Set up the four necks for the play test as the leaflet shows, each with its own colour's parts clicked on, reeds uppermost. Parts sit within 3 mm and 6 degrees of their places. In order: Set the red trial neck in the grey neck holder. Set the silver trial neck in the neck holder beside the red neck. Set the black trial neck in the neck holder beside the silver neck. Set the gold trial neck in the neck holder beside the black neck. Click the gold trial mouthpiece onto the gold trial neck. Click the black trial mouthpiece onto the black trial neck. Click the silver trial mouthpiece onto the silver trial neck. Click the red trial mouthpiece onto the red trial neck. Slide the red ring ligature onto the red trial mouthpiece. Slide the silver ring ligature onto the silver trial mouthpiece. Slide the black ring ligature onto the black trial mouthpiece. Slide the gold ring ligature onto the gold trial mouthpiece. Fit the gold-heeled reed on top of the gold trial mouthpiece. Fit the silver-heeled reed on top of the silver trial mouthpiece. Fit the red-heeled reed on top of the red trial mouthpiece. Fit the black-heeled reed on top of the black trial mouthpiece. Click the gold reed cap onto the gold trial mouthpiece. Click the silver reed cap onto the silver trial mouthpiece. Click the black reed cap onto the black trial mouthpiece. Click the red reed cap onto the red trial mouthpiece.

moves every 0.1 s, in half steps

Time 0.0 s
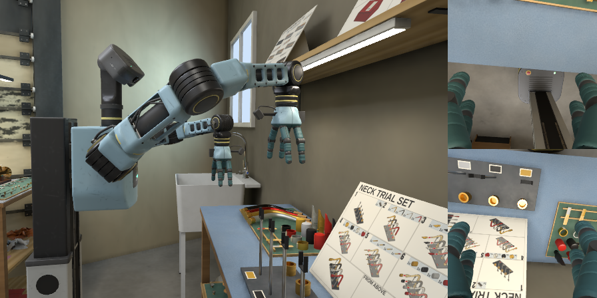C504 R541518479500600500476500597112t519434631i519566631m481566631r481434631e484478430 L497551574500600500524500403112t519566631i519434631m481434631r481566631e440507623

R498500499 L498500499
hold
Re504496501 Le502496501
R496500499
Re504484495 Le500486500
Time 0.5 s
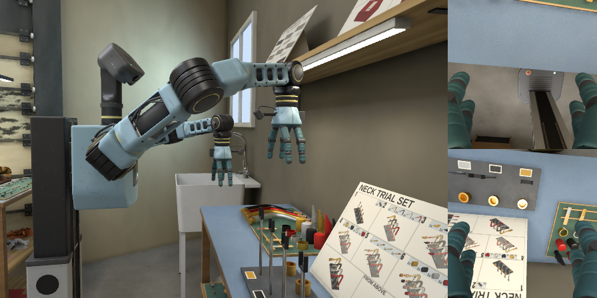C504 R541518479500600500476500597112t519434631i519566631m481566631r481434631e484477430 L497551574500600500524500403112t519566631i519434631m481434631r481566631e440507623

Re504480493 Le499482502
Re506472494 L498500499e499476502
Re507472492 Le499474502
Re507468492 Le499472502
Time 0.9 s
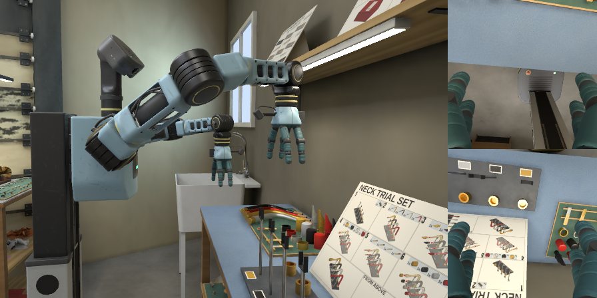C504 R541518479500600500476500597112t519434631i519566631m481566631r481434631e485473428 L497551574500600500524500403112t519566631i519434631m481434631r481566631e440503624

Re509466492 Le499470502
R498500499e509464492 Le501468503
Re508464494 Le502466501
Re508464494 Le502466501
